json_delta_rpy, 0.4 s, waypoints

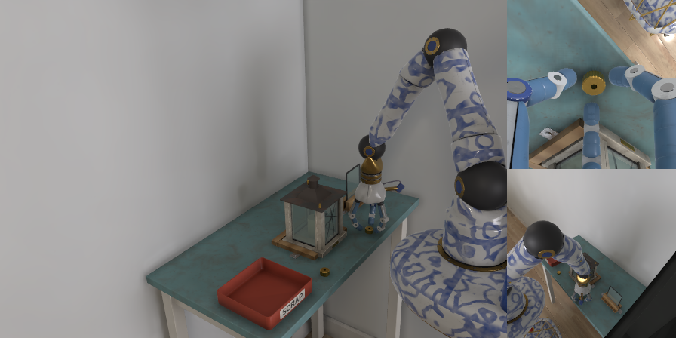R 390 -135 24, 0 1 -100, -26 96 1, 39, tips 0 -26 147, 25 14 146, -24 14 146. Base. Camera -168 1001 773, 61 -69 -40, -77 -64 -7

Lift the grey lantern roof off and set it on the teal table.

{"arm": {"position": {"x": 1.8, "y": 0.5, "z": 152.7}, "rotation": {"roll": 0.0, "pitch": 0.1, "yaw": 0.0}, "grip": 0.31, "thumb": {"thumb_x": 0.0, "thumb_y": -4.8, "thumb_z": -0.2}, "index": {"index_x": 1.7, "index_y": 0.9, "index_z": -0.3}, "middle": {"middle_x": -1.3, "middle_y": 0.5, "middle_z": -0.3}}, "base": {"forward": 0.1, "left": 0.1, "turn_left": 0.0}}
